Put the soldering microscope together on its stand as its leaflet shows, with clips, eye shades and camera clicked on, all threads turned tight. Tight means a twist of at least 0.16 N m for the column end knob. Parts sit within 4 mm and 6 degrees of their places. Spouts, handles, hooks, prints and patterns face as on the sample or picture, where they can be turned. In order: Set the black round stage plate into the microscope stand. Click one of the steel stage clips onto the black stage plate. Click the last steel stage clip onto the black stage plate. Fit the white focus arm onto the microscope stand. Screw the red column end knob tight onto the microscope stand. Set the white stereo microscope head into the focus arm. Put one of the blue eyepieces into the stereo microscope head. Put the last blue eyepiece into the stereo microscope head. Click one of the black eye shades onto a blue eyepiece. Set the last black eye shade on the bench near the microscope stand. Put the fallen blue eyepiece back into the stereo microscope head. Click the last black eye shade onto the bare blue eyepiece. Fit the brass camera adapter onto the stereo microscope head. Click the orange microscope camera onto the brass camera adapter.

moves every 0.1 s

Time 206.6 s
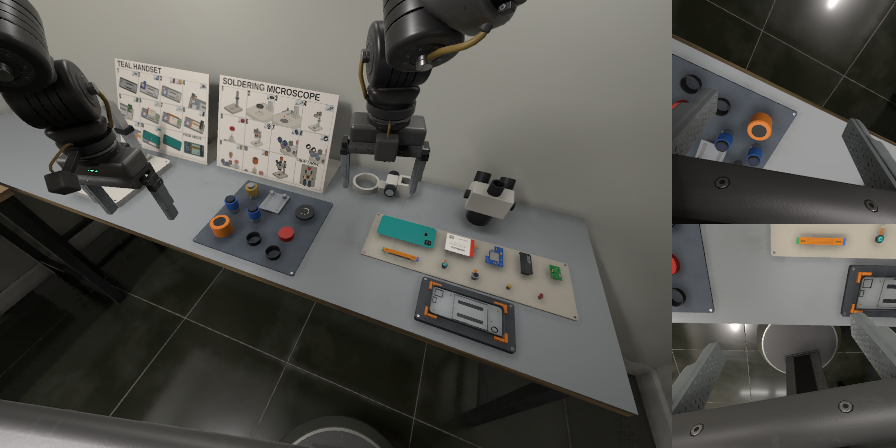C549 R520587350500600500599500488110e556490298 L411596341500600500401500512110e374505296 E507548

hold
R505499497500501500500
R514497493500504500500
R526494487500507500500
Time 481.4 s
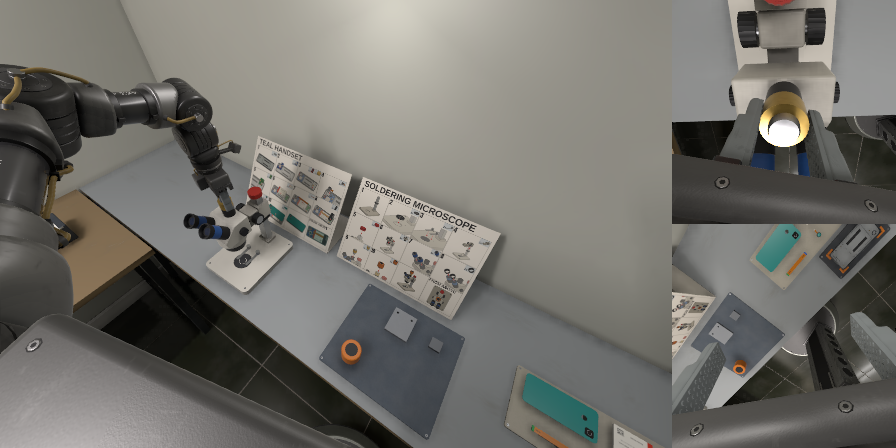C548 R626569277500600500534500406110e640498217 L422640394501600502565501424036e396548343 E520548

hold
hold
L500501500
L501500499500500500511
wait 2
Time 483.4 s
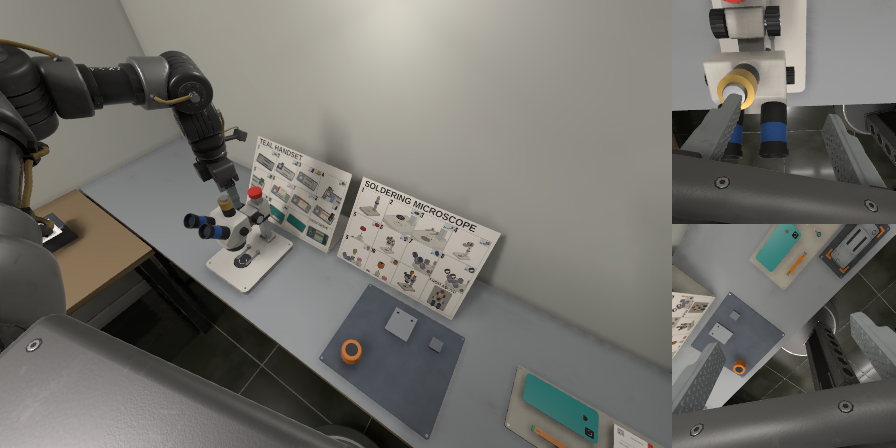C548 R626569277500600500534500406110e640498217 L432626386501600502565501424071e394539340 E520548

L547507458e512495506
L546512458499501500500e516501509
L546516458e521505512
L545520459e526509514
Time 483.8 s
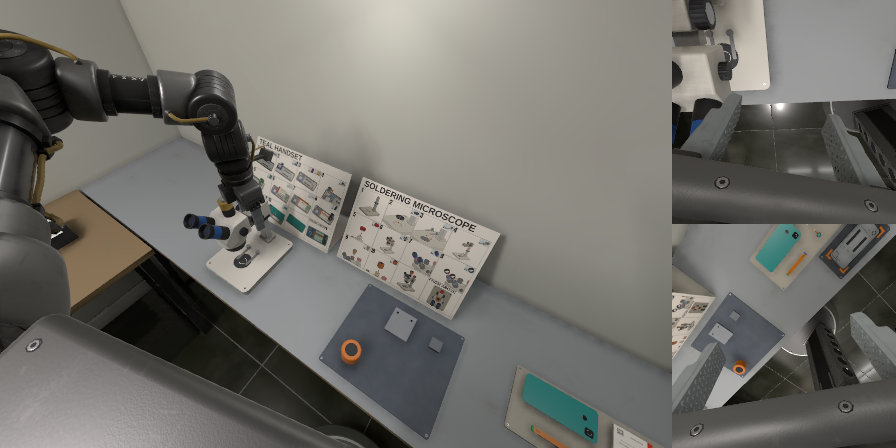C548 R626569277500600500534500406110e640498217 L451630368500600502564501423071e400538343 E520548

L545523460499501500500e532511516
L544525460e537514517
L543527461e540517516
L542529462e542520515
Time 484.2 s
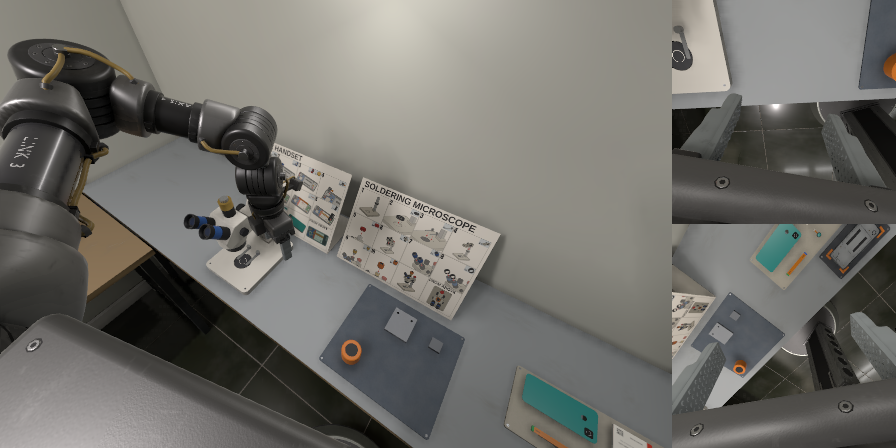C548 R626570277500600500534500406110e640498217 L468639353500600501563501423071e413543349 E520548

L540532463499501499500e546526512
L540532464e547531510
Re500501500 L538535465e547535508
L538536465500501500500
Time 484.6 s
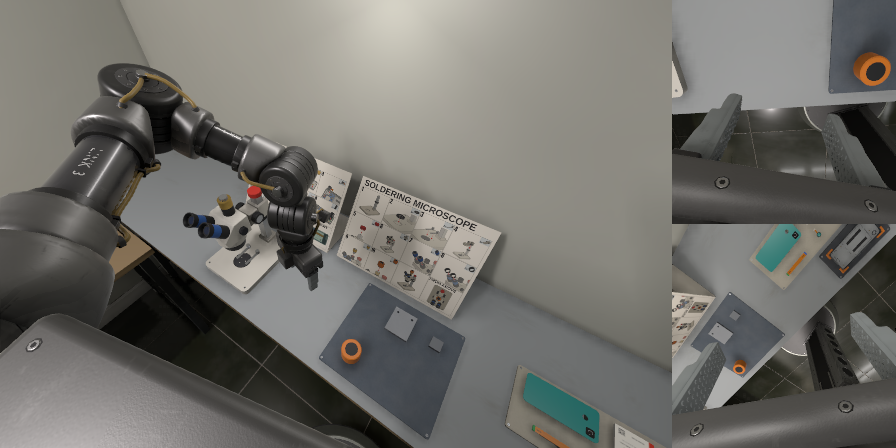C548 R626568277500600500534500406110e640498217 L483651339500600500563500422071e431553353 E520548

L536538466
L536540467
L535541469
L534542469500501500500
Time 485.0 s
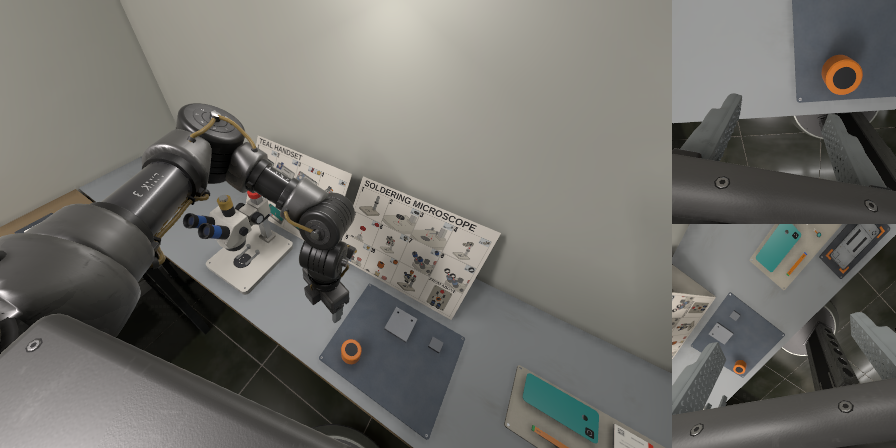C548 R626569277500600500534500406110e640498217 L495664328500600500562500422071e450568353 E520548

L531542471
L528542474
L523539479
L519534483
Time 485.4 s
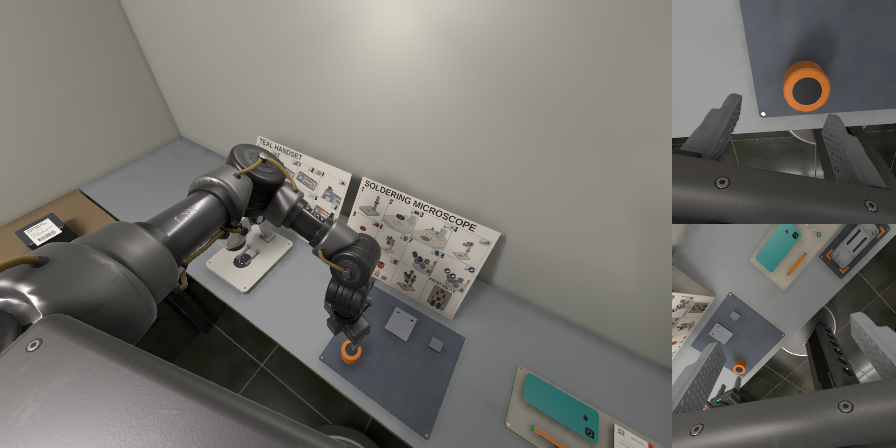C548 R626569277500600500534500406110e640498217 L506680318499600500561501421071e464582347 E520548

L512528489
L507522493
L503514497
hold
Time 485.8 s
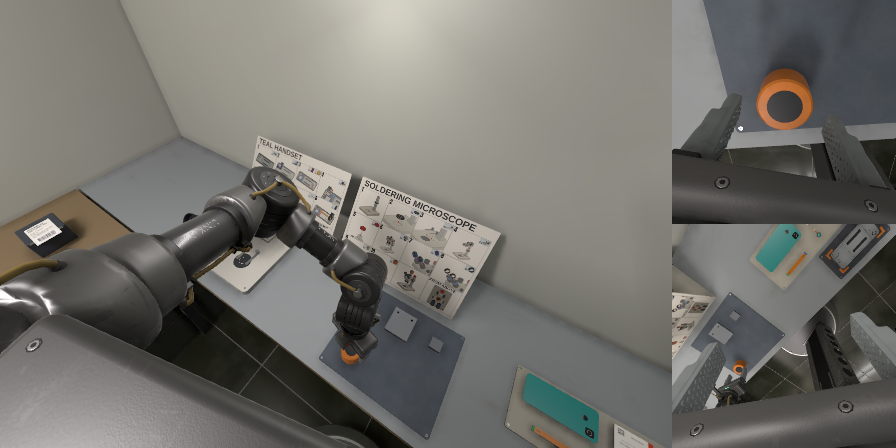C548 R626569277500600500534500406110e640498217 L511691314499600500561500421071e468590343 E520548

hold
hold
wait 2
L499500500
L499500500499500500500
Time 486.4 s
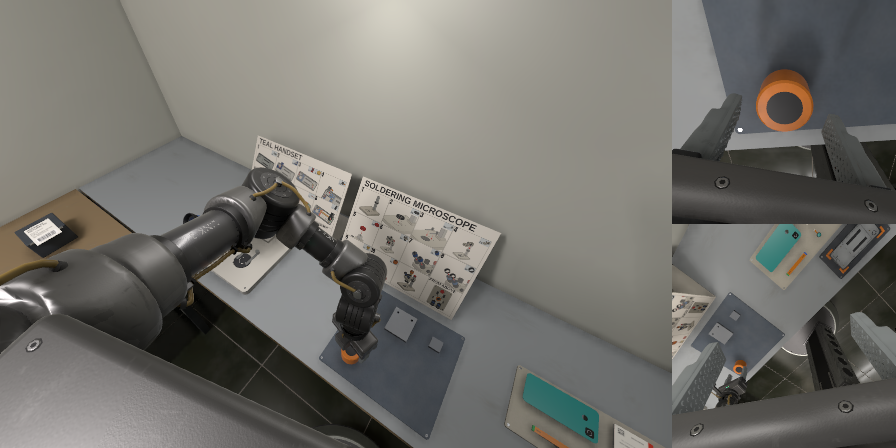C548 R626569277500600500534500406110e640498217 L511691314500600500561500421071e468590343 E520548

hold
hold
hold
L499507500501501500500e502502498
L499515499e502507496
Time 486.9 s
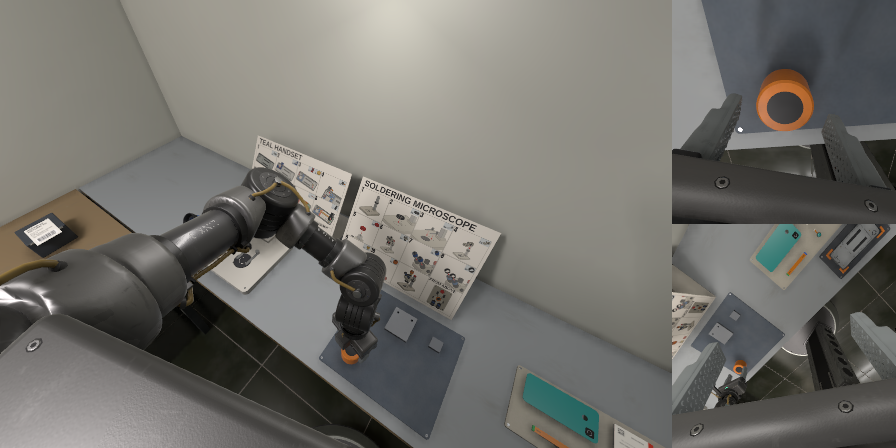C548 R626569277500600500534500406110e640498217 L511692314500600500561500421071e468590343 E520548

L499520498
L500519499500500499500
L500516499
L500514500
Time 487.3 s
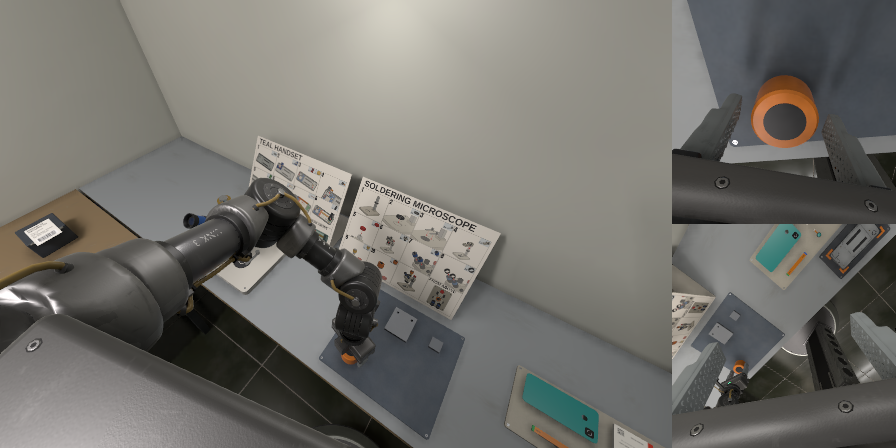C548 R626569277500600500534500406110e640498217 L511699313500600500561500421071e468595341 E520548

L500508500
hold
L500500500
L500500500500500500460
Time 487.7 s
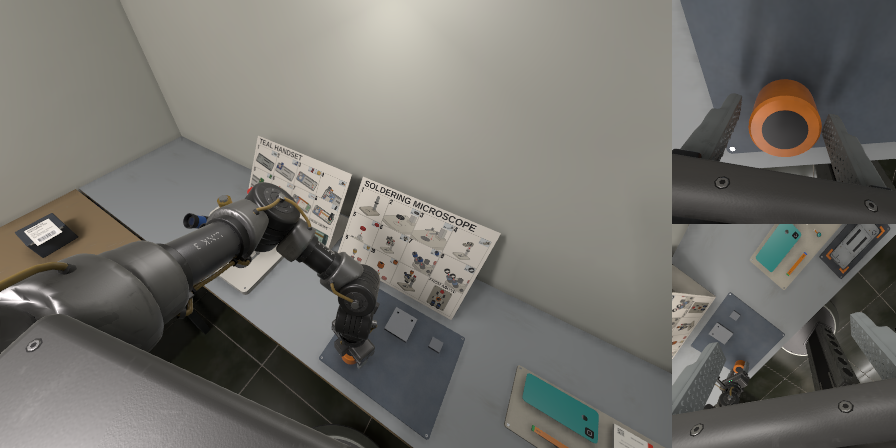C548 R626569277500600500534500406110e640498217 L511701313500600500561500421071e468596340 E520548

L500500500500500500460
L500500500500500500460
L500500500500500500460
L500500500500500500460
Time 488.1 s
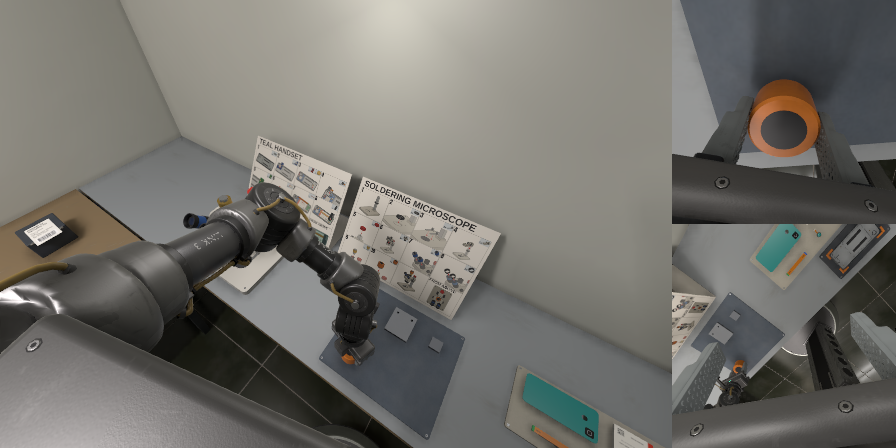C548 R626569277500600500534500406110e640498217 L511701313500600500561500421052e468596340 E520548

L500500500500500500490
L500500500500500500490
L500500500500500500490
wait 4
L499489500
L497478502
L490464510
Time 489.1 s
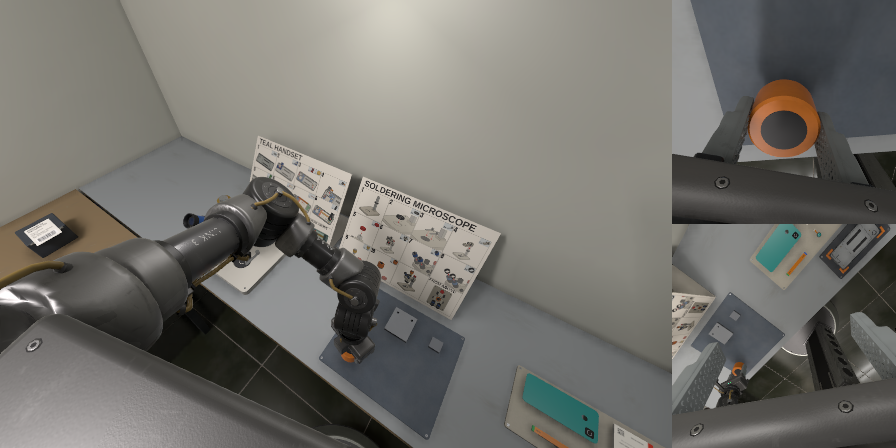C548 R626569277500600500534500406110e640498217 L510696314500600500561500420052e467594341 E520548

L481458517
L473456524
L468457528500499500500
L466459530e461460517
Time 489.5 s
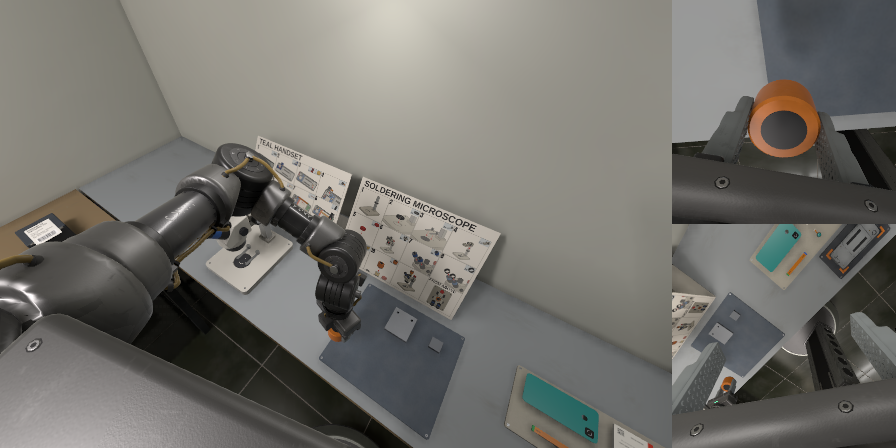C548 R626569277500600500534500406110e640498217 L500680323501600500561500421052e457581349 E520548

L465461531
L466462531
L465463531500499500500
L465463532
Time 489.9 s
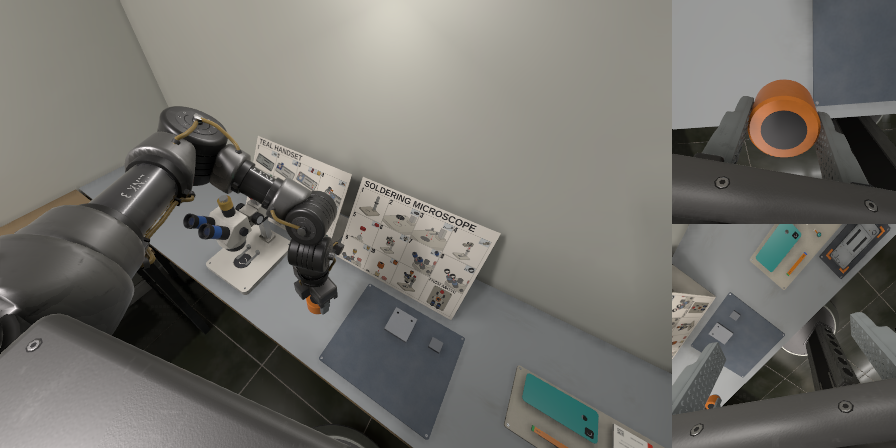C548 R626569277500600500534500406110e640498217 L487666335501600501562500421052e440567353 E520548

L464464533
L463466533
L463466533500499501500e457469493
L463467533e460471491
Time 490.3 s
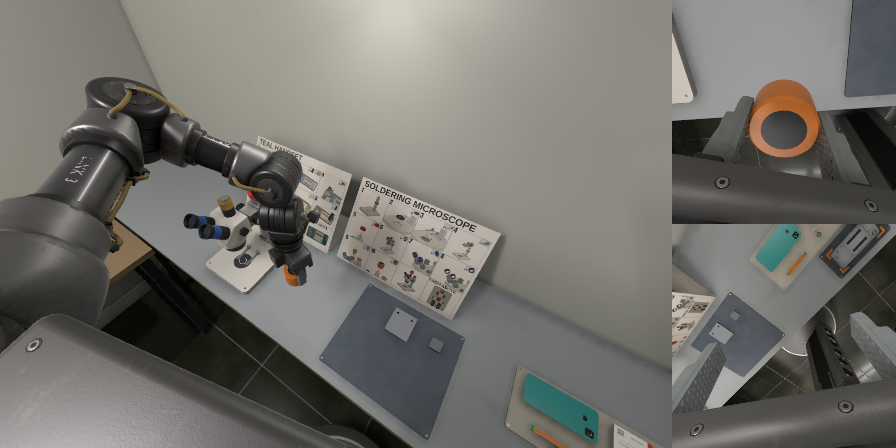C548 R626569277500600500534500406110e640498217 L474653347501600501563500422052e422555352 E520548

L463466534e461472489
L463467534500499500500e462475487
L463467535
L461469535
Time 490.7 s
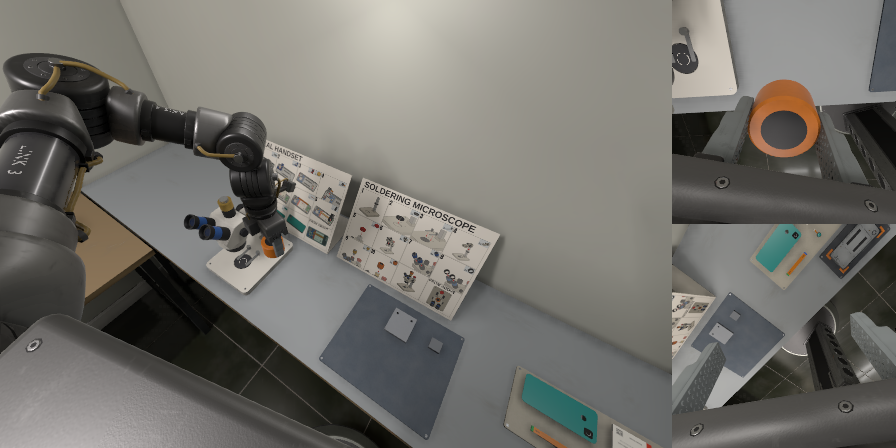C548 R626570277500600500534500406110e640498217 L459641360501600500563500423052e407546347 E520548

L461470535
L461469535501499500500
L462471535
L461471536
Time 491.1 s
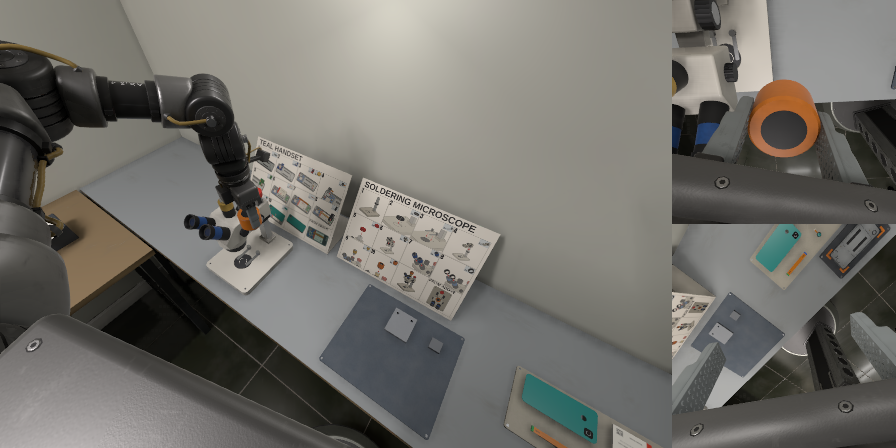C548 R626570277500600500534500406110e640498217 L445630374501600501564500423052e397541342 E520548

L460473536
L461476535
L463479534500499500500e498490496
L467485531e503491499
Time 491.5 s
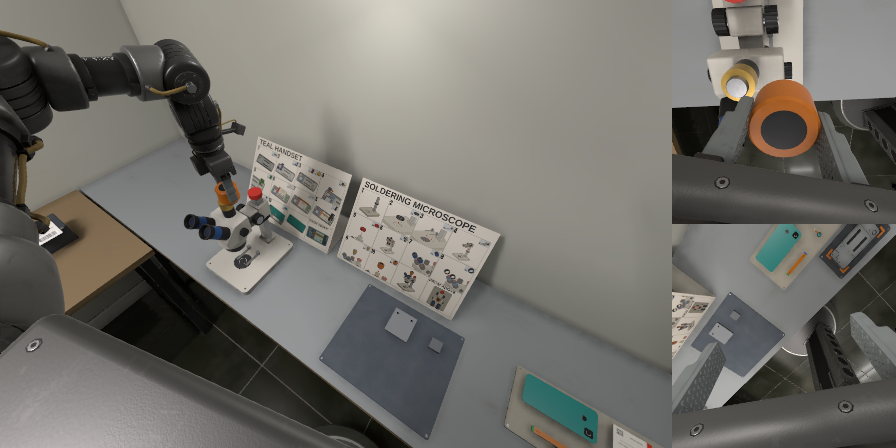C548 R626570277500600500534500406110e640498217 L430621387502600501564499423052e394536339 E520548

L472491526501499501500
L479500519
L486507512
L493508506
